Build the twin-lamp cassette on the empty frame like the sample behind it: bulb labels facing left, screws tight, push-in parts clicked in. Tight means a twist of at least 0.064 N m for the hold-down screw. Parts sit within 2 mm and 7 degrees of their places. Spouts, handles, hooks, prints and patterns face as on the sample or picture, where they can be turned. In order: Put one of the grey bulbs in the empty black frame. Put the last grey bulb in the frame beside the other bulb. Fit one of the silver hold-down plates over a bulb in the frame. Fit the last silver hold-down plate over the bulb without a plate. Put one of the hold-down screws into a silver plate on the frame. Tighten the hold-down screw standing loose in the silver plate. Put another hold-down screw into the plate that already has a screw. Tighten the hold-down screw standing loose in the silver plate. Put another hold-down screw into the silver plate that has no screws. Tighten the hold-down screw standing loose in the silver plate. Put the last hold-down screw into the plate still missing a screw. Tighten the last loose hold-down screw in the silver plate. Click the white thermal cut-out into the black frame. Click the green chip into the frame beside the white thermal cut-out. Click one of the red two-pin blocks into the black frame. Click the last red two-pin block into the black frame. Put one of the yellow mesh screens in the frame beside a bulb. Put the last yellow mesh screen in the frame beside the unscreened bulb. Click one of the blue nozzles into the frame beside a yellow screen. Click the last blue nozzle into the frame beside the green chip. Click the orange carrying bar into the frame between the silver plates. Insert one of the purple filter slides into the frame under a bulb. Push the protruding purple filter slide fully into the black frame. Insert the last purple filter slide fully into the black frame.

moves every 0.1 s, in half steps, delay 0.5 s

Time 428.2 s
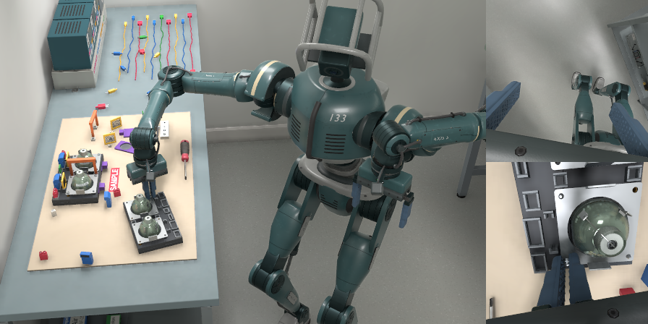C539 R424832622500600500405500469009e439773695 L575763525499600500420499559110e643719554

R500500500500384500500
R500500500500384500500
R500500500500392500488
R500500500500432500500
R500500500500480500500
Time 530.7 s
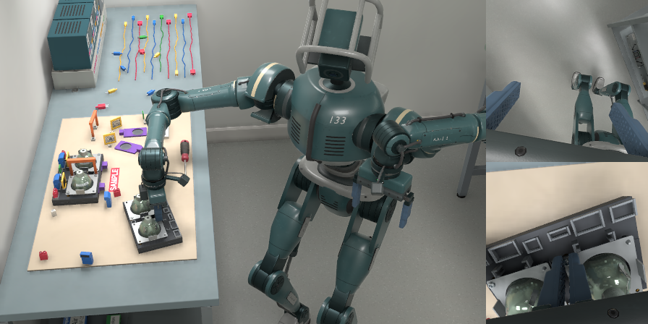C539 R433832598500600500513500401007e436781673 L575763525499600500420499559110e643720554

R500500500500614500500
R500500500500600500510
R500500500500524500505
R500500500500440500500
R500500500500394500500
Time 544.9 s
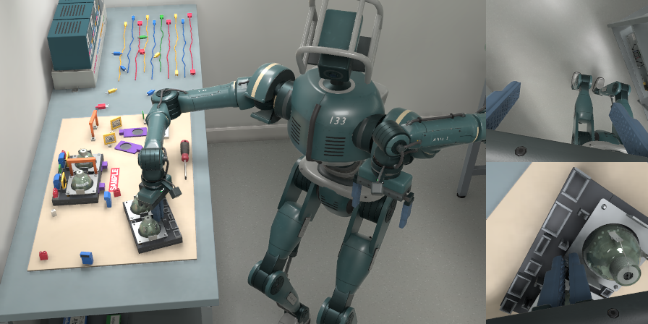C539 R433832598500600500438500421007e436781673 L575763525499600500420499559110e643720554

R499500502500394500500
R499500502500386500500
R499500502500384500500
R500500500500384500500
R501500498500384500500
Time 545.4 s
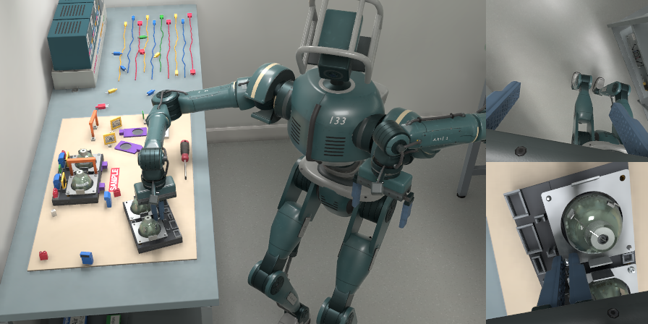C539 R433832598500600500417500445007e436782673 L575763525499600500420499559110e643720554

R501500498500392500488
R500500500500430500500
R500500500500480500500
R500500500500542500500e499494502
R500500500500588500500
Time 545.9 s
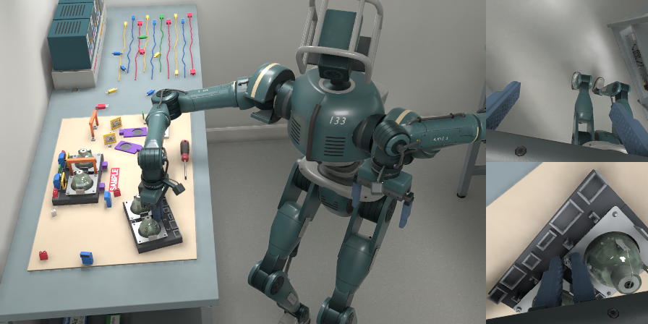C539 R433832598500600500504500400009e436781673 L575763525499600500420499559110e643720554

R500500500500610500500
R500500500500614500500
R500500500500614500500
R500500500500616500500
R500500500500616500500
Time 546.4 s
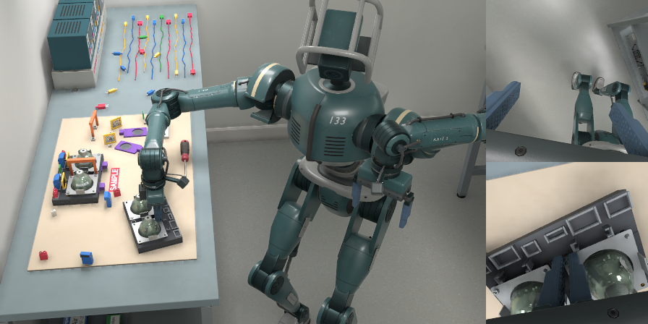C539 R433832598500600500484500401007e436780673 L575763525499600500420499559110e643720554

R500500500500606500510
R500500500500554500505
R500500500500498500500
R500500500500468500500
R500500500500462500500
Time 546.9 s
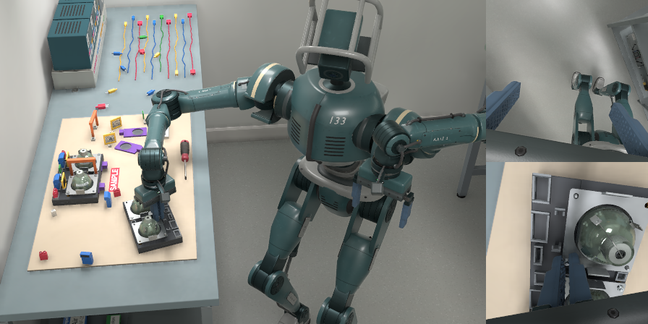C539 R433832598500600500408500462007e436782673 L575763525499600500420499559110e643720554

R500500500500462500500
R500500500500456500500
R500498500500430500500
R500500500500404500500
R500500500500390500500
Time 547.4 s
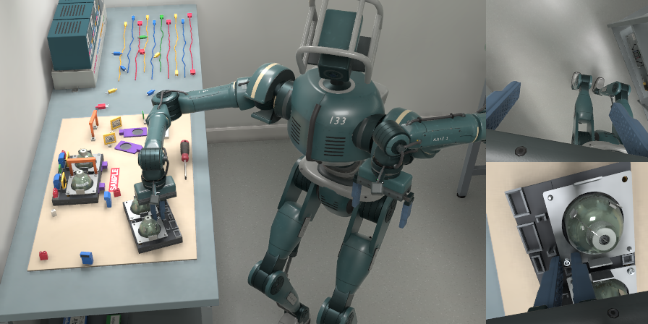C539 R433832598500600500409500460012e436782673 L575763525499600500420499559110e643720554

R500500500500386500500
R500500500500386500500e498488499
R500500500500392500488
R500500500500430500500
R500500500500478500500
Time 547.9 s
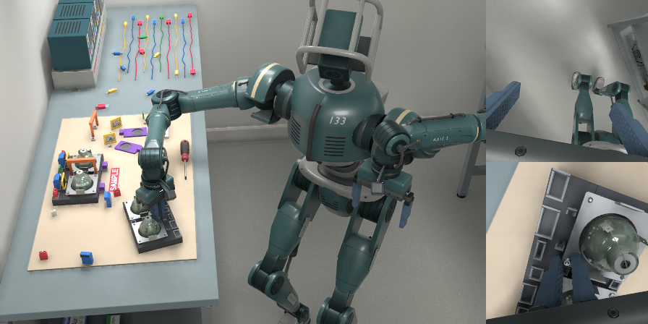C539 R433832598500600500464500407012e436782673 L575763525499600500420499559110e643720554

R500500500500540500500
R500500500500588500500
R500500500500610500500
R500500500500614500500
R500500500500616500500
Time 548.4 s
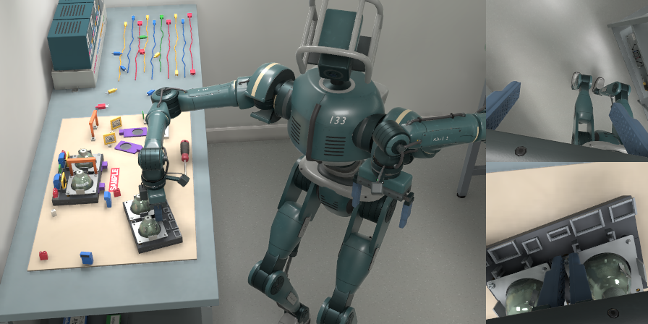C539 R433832598500600500523500403007e436780673 L575763525499600500420499559110e643720554

R500500500500616500500
R500500500500616500500
R500500500500600500510
R500500500500524500506
R500502500500442500500
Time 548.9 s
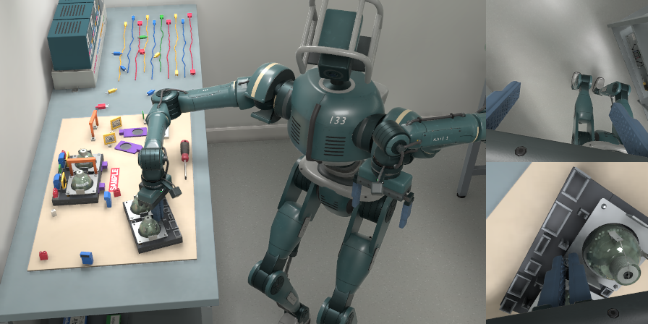C539 R433832598500600500430500428007e436781673 L575763525499600500420499559110e643720554

R500500500500396500500
R500500500500386500500
R500500500500384500500
R500500500500384500500
R499500502500384500500e498490499
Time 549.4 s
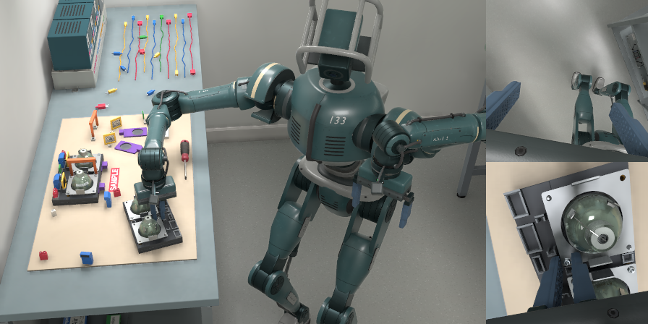C539 R433832598500600500412500453013e436782673 L575763525499600500420499559110e643720554

R500500500500392500487
R500500500500432500500
R500500500500480500500
R500500500500540500500
R500500500500586500500
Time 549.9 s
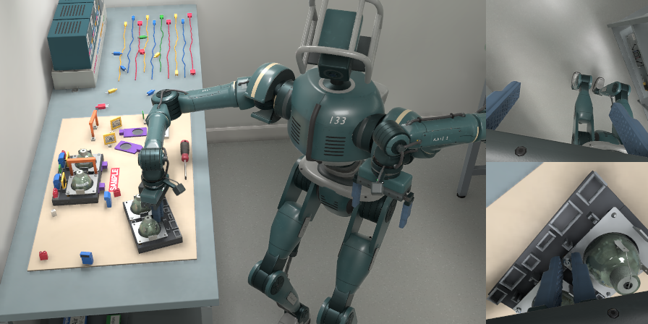C539 R433832598500600500494500400013e436781673 L575763525499600500420499559110e643720554

R500500500500610500500
R500500500500616500500
R500500500500616500500
R500500500500616500500
R500500500500614500500
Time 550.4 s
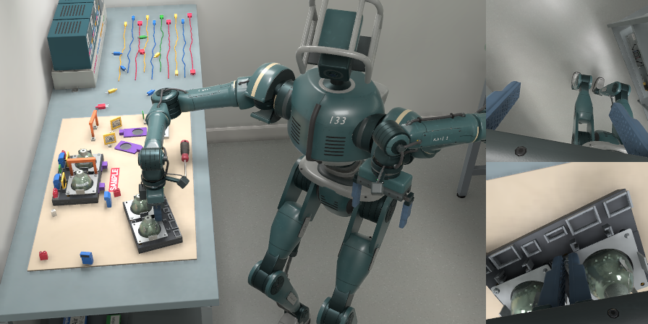C539 R433832598500600500495500400007e436781673 L575763525499600500420499559110e643720554

R500500500500600500510e500498500
R500500500500524500506
R500502500500442500500
R500500500500394500500
R500500500500386500500
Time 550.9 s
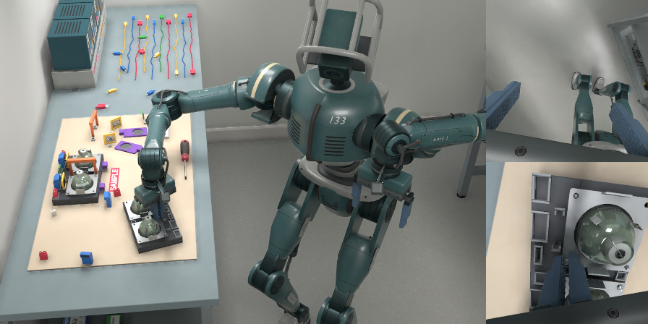C539 R433832598500600500412500453007e436782673 L575763525499600500420499559110e643720554

R500500500500384500500
R500500500500384500500
R500500500500386500500
R500500500500394500500
R500500500500430500500
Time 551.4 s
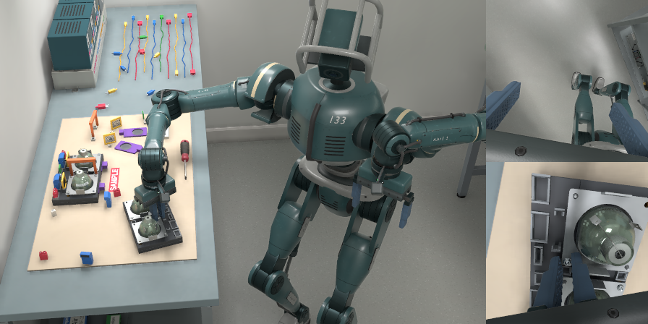C539 R433832598500600500437500422013e436781673 L575763525499600500420499559110e643720554

R500500500500470500500
hold
hold
hold
R500498500500502500487
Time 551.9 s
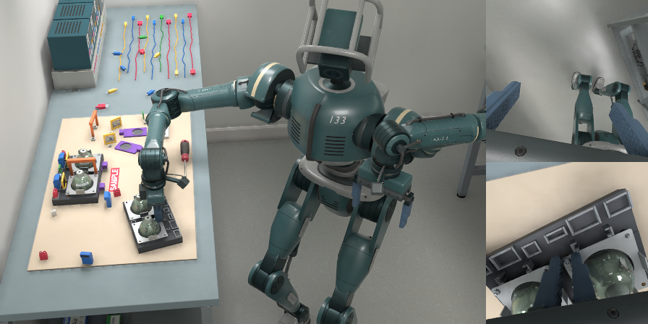C539 R433832598500600500523500403013e436781673 L575763525499600500420499559110e643720554

hold
R500500500500508500500
R500500500500546500500
R500500500500586500500
R500500500500608500500
R500500500500614500500
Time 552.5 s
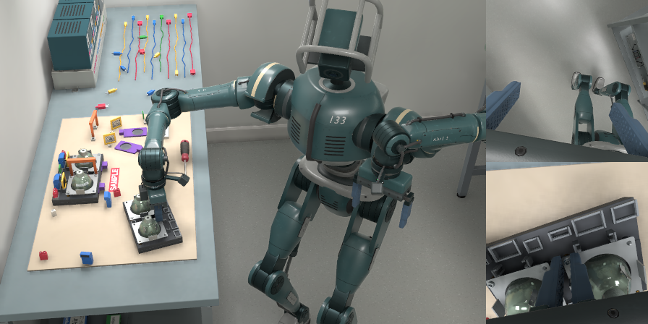C539 R433832598500600500524500403008e436781673 L575763525499600500420499559110e643720554

R500500500500616500500e499496502
R500500500500616500500
R500500500500614500500
R500500500500600500510
R500500500500524500505
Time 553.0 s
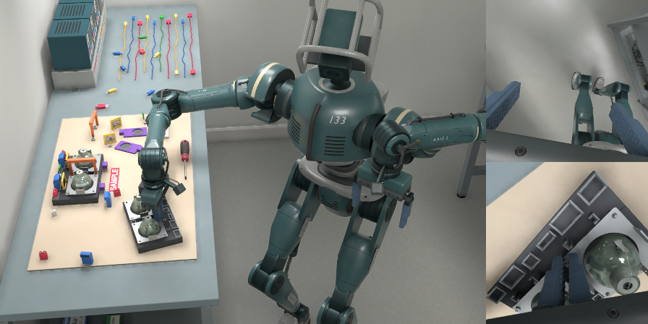C539 R433832598500600500455500411007e436782673 L575763525499600500420499559110e643720554

R500500500500440500500
R500500500500394500500
R500500500500386500500
R500500500500386500500
R500500500500384500500
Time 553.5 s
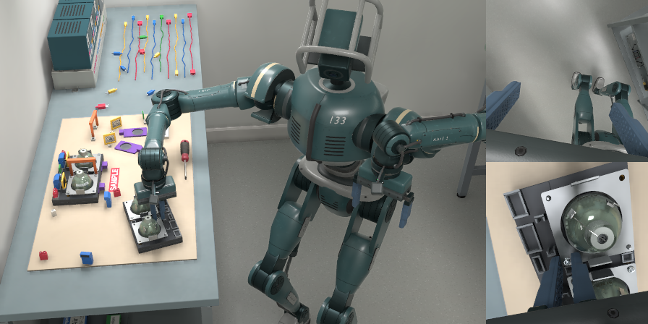C539 R433832598500600500408500462012e436782673 L575763525499600500420499559110e643720554

R500500500500384500500
R500500500500392500488
R500500500500432500500
R500500500500482500500
R500500500500540500500
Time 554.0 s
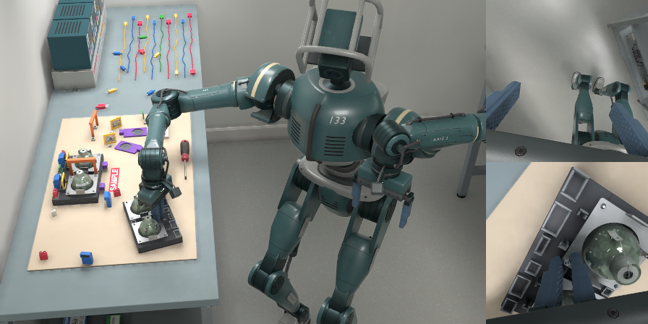C539 R433832598500600500484500401012e436781673 L575763525499600500420499559110e643720554

R500500500500586500500
R500500500500610500500
R500500500500614500500
R500500500500616500500e500500500
R500500500500610500500
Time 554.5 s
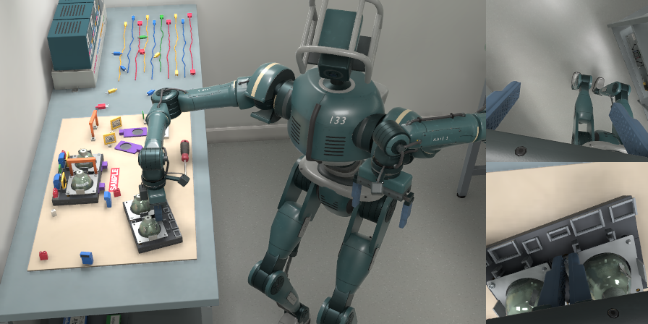C539 R433832598500600500504500400007e436781673 L575763525499600500420499559110e643720554

R500500500500490500500
hold
hold
hold
hold
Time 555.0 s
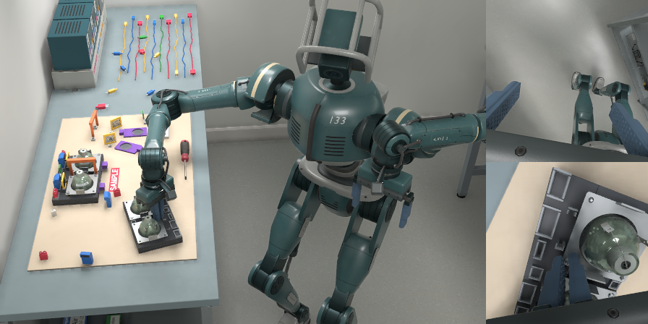C539 R433832598500600500425500434007e436781673 L575763525499600500420499559110e643720554

R500500500500516500500
R500500500500530500500
R500500500500524500500
hold
hold
R500500500500502500510
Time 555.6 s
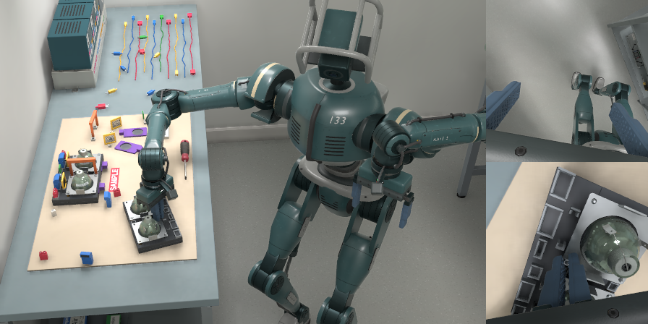C539 R433832598500600500439500421007e436781673 L575763525499600500420499559110e643720554

R500500500500500500506
R500500500500500500500
hold
hold
hold
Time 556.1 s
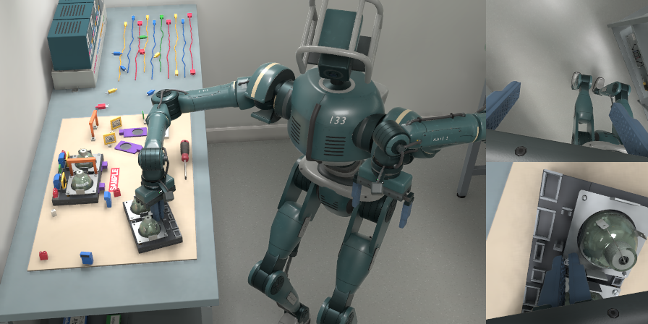C539 R433832598500600500431500427007e436781672 L575763525499600500420499559110e643720554

hold
hold
hold
hold
R500486500
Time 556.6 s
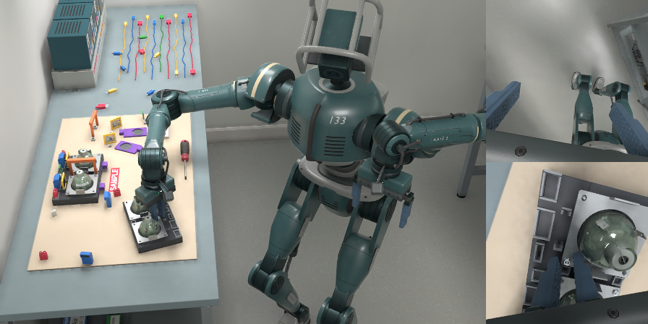C539 R433832598500600500431500428013e436781672 L575763525499600500420499559110e643720554

R499470502
R500454509500504500500
R499450522500508500500
R497464544500514500500
R494482567500520500508
R493496594500530500500
R492500613500536500500
R492502625501538498500
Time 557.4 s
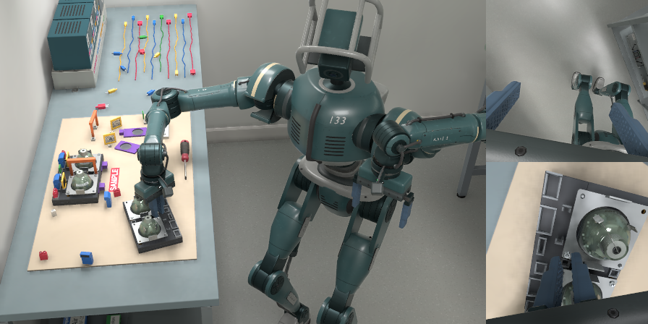C539 R433825599500600500430500429013e436779674 L575763525499600500420499559110e643720554

R490500629501540498500
R490500629500542500500
R492500630500542500500
R492500630500540500500
R491500627500540500500
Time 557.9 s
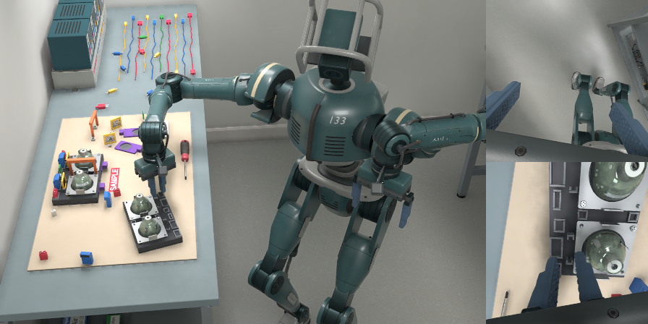C539 R431822625499600500413500450021e440773699 L575763525499600500420499559110e643720554

R490504629501540498500e588454577
R490506629501540498500e589464566
R490514629500542500500e587468553
R492522630502542501500e581472543
R490532629502540501500
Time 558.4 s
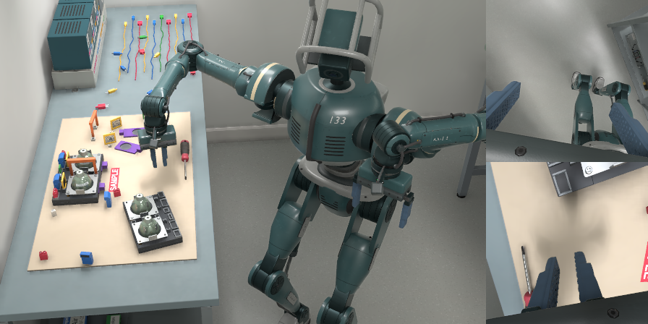C539 R429822655499600500402499481021e459759726 L575763525499600500420499559110e643720554

R491538622500538500500
R494536605500532500500
R495532586500528500500
R496522559503518499500
R496514537503510499500e509506505
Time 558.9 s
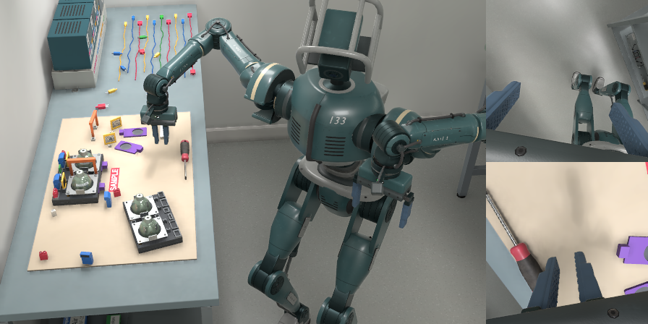C539 R427826691499600500402499522021e481751740 L575763525499600500420499560110e643720554

R500506518
R500502504500502500500
hold
hold
R500500500
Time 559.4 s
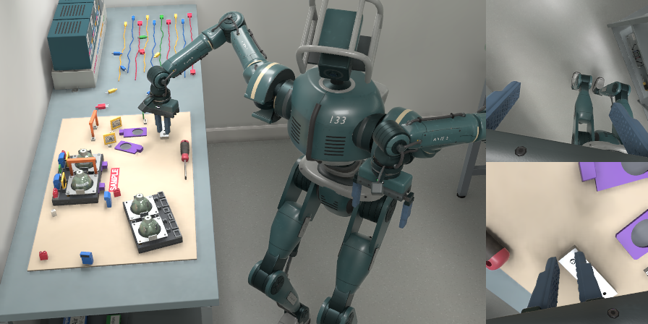C539 R426833710500600500409500541021e488750742 L575763525499600500420499559110e643720554

hold
R500502500
R500508500
R500514500
R500516500
R500512500
hold
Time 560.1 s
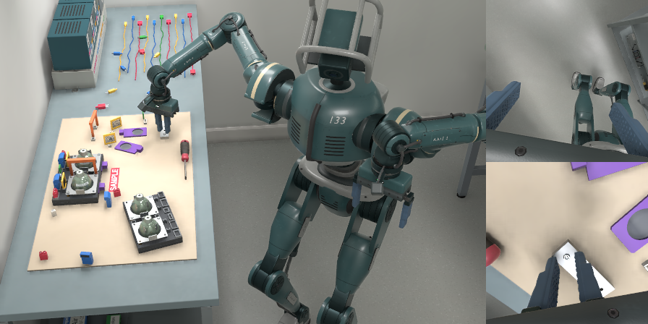C539 R426833712500600500410500543021e488751742 L575763525499600500420499559110e643720554

hold
hold
R499500497500500500486
hold
R500500500
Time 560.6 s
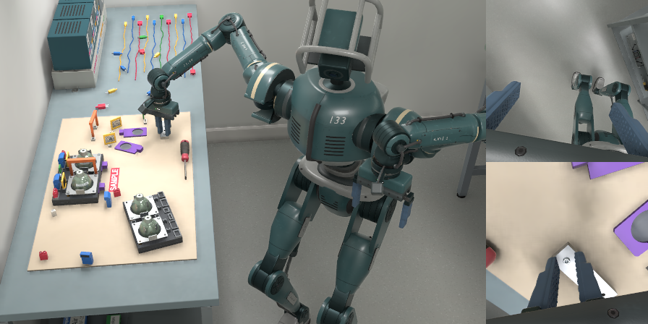C539 R426836712500600500410500543021e487751742 L575763525499600500420499559110e643720554

hold
hold
hold
hold
hold
hold
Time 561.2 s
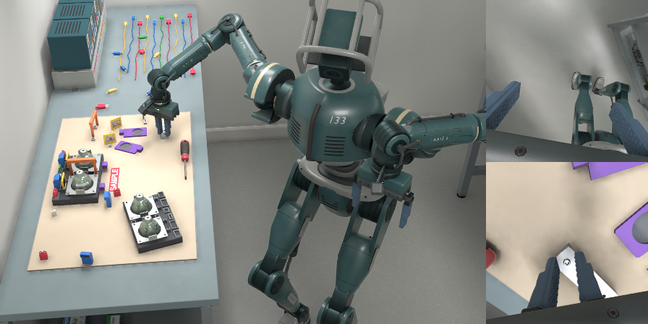C539 R426836711500600500410500543011e487751742 L575763525499600500420499559110e643720554

hold
R499486497
R500468491
R502442476500496500500
R498424456500492500500
R498426431500488500500e487498495
R497442408500486500500
R497468387500482500500
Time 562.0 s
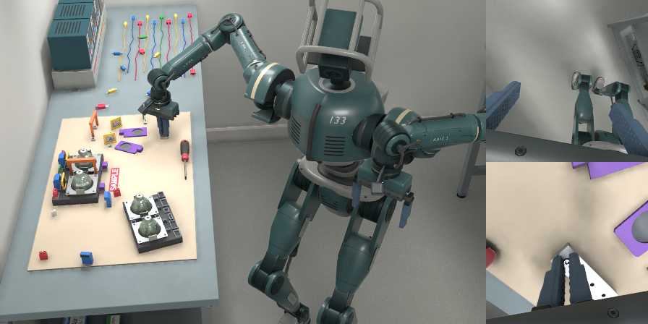C539 R426833711500600500410500543007e488750742 L574763525499600500420499559110e643720554

R496488376500480500500
R496498371500478500500
R496500371498478499500
R498500372498478499500
R497500374500480500500
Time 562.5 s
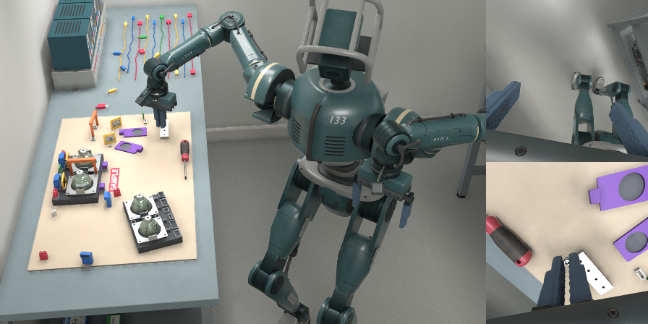C539 R426818695499600501406499534007e481750739 L575763525499600500420499559110e643720554

R498500372500480500500
R496500371500478500500
R496500371500478500500
R498500372499480502500
R498500372499480502500e450550381
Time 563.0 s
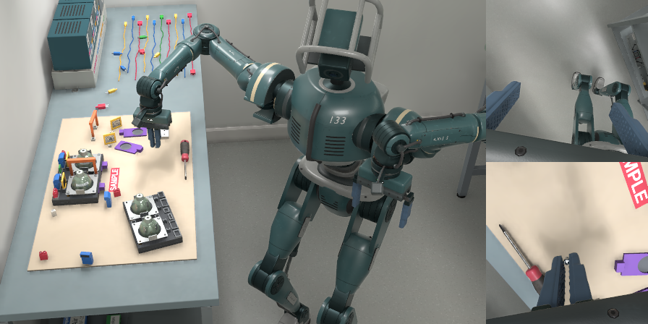C539 R424818659500600501401500514007e458759725 L575763525499600500420499559110e643720554

R498500372500478500500e461534377
R498500372500478500500e472526374
R498500372499478502500
R498500372497478501500
R498500376498480499500
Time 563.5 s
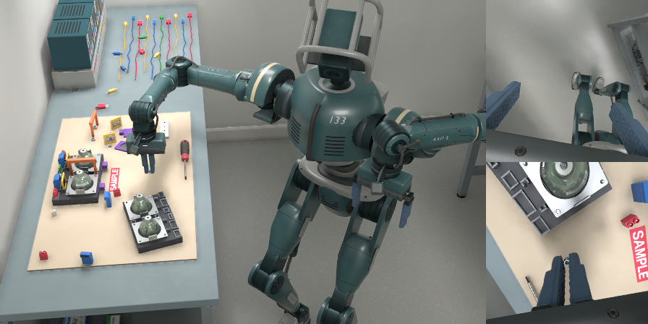C539 R423818629500600501400500497007e440775697 L574763525499600500420499559110e643720554

R498502385500482500500
R498506402499484502500
R499514425499486502500
R498522449499490502500
R497532471
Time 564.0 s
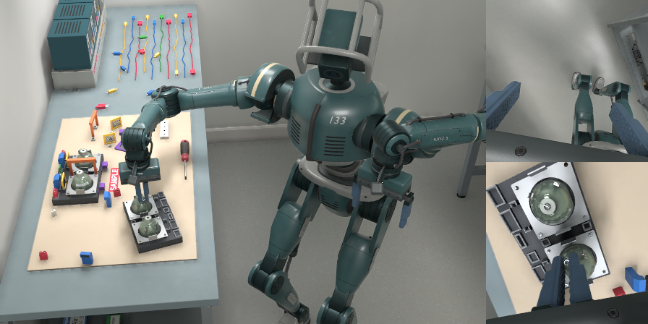C539 R422818596500600500402500478007e436780664 L575763525499600500420499559110e643720554

R497538489
R499538497
R499532502
R499522502
R500514500
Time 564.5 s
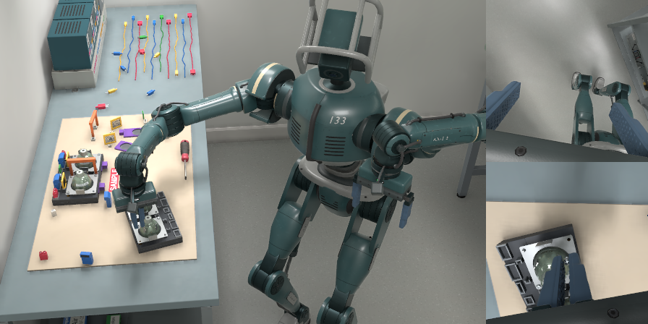C539 R422822575500600501406500466007e440780646 L575763525499600500420499559110e643720554

hold
R500502500
hold
hold
R500502500
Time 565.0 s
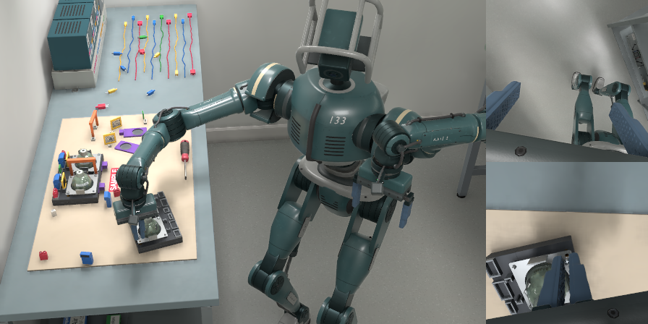C539 R422829574500600500406500466007e440783646 L575763525499600500420499559110e643720554

R500506500
R499510502
R499512502
R500510500
hold
hold
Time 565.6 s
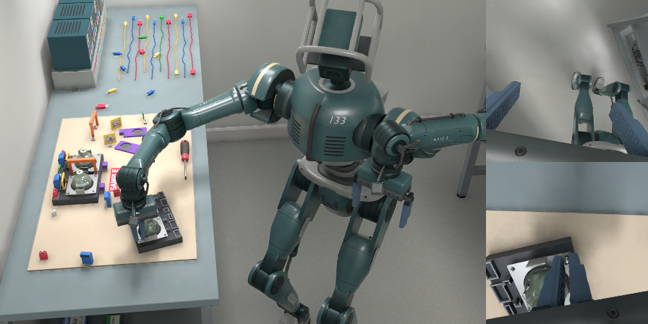C539 R422830574500600500406500466007e440783646 L575763525499600500420499559110e643720554

R500504500500544500500
R500504500500590500500
R500504500500612500500
R500504500500614500500
R500504500500614500500
R500504500500614500500
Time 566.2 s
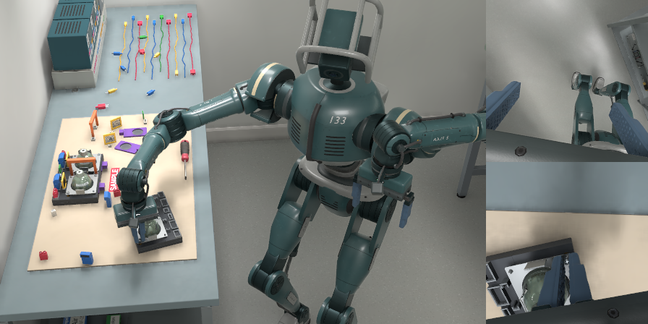C539 R422831575500600500405500469007e440784646 L575763525499600500420499559110e643720554

R500504500500616500500
R500504500500616500500
R500504500500616500500
R500504500500614500500
R500504500500614500500
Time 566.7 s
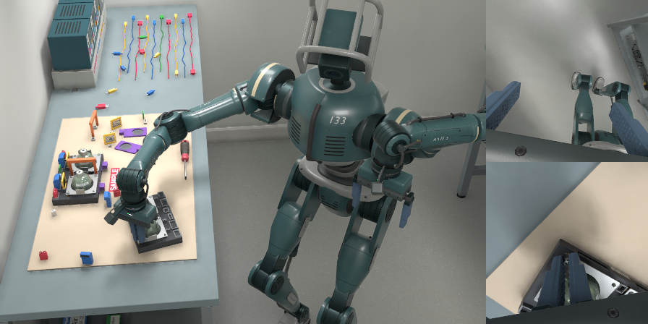C539 R422831575500600500421500561007e441786646 L575763525499600500420499559110e643720554

R500504500500614500500e507520495
R500504500500616500500
R500504500500616500500
R502504501502614501500
R502504501500608500505
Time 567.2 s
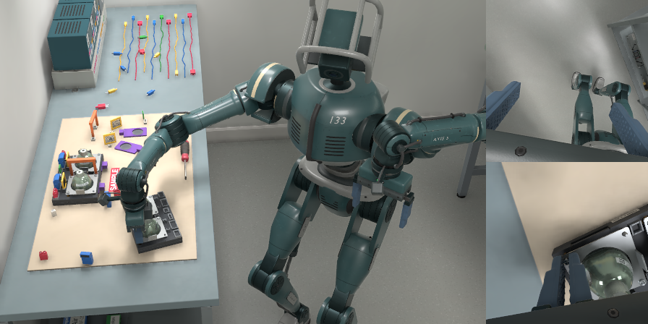C539 R422831575500600500510500600007e442788646 L575763525499600500420499559110e643720554

R502504501500570500500
R500502500
R500500500500506500500
hold
R500500500
